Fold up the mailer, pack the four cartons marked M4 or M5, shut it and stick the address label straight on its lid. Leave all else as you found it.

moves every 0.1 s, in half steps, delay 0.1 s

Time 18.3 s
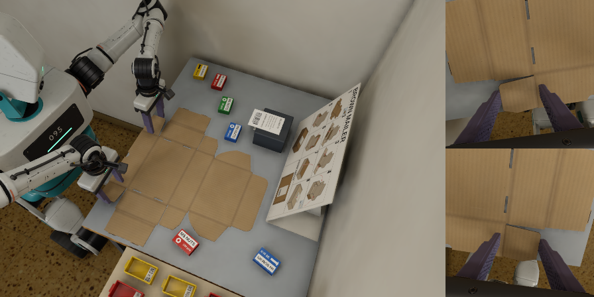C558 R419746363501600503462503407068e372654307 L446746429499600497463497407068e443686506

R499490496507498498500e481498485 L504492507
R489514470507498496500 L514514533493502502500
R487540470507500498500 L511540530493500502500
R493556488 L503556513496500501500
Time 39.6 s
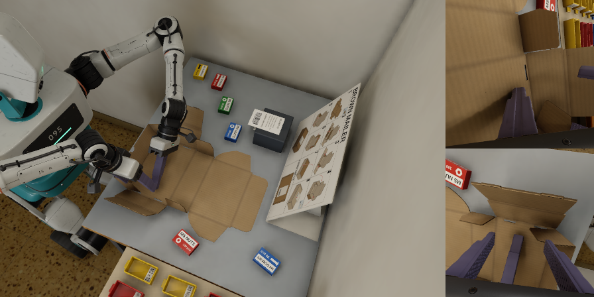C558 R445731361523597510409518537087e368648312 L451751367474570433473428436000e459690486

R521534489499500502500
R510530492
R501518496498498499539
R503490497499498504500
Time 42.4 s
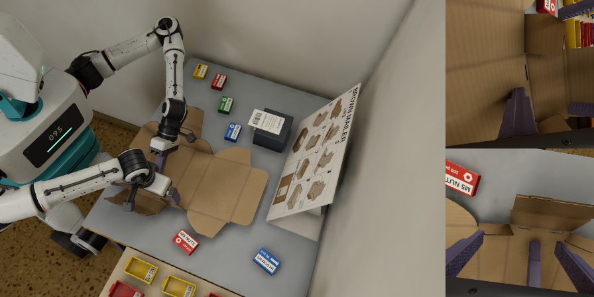C558 R456733355503598518408496538127e385663312 L450751367474570433473428436000e459690486

R460490519507498520500
R460496520507500522500e511518497
R460502520507500520500e512520493
R460510519506498516500
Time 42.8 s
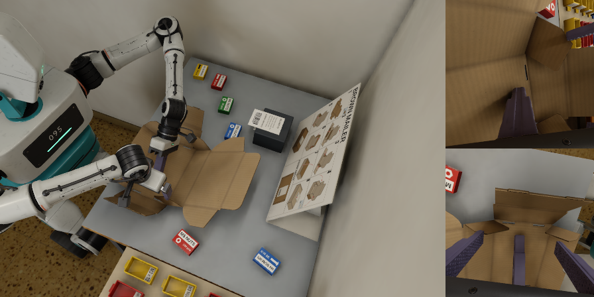C558 R449729359493597522409485538126e386664312 L450751367474570433473428436000e459690486

R460520519
R462528517502500507500
R465534516501500504500
R468536510499500504500
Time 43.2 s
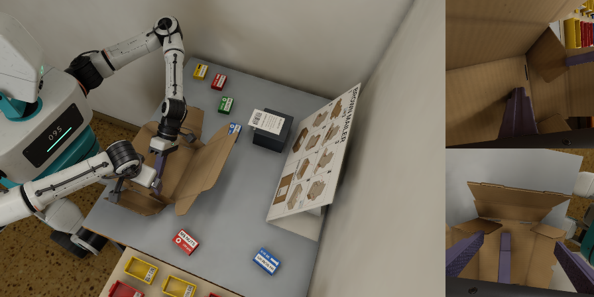C558 R442730362493597523409484537125e383663309 L450751367474570433473428436000e459690486

R475538508499500504500
R482532504501500504503
R490528499501500504500
R497524497499500504500
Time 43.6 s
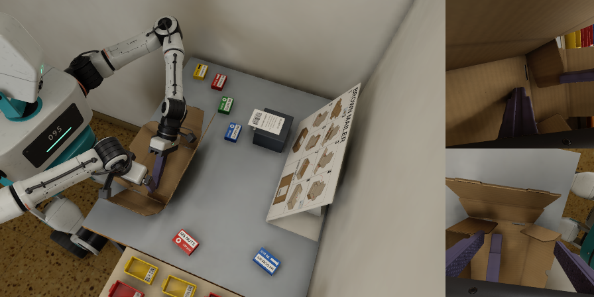C558 R437733365497598521408489537124e379661307 L450751367474570433473428436000e459690486

R501524496499500504485
R510522494502502507500
R517520492505500514472
R519522490506500516500
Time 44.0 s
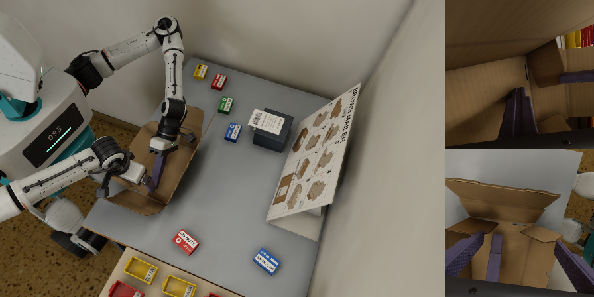C558 R437733364499598520408491537125e378660306 L450751367474570433473428436000e459690486

R519526492506500516463 L499516502
R516522494503500513500
R516522496500500506486
R520522495e512506509
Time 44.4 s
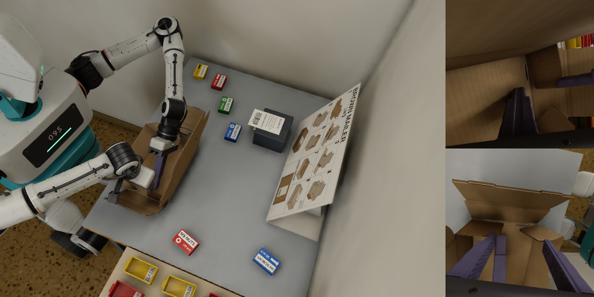C558 R441734363491597523409483537073e383664308 L450751367474570433473428436000e459691486

R516522496498500499487
R518522494496500493500
R516520494495498488492
R515522491493500486500
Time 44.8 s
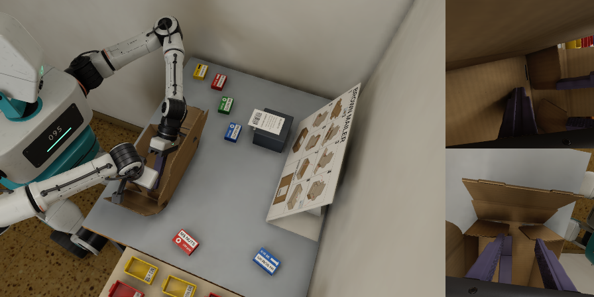C558 R444735363494597521408486537047e384664309 L450751367474570433473428436000e459690486

R514520493494500484500
R510520494
R505522495497500497500
R505522495
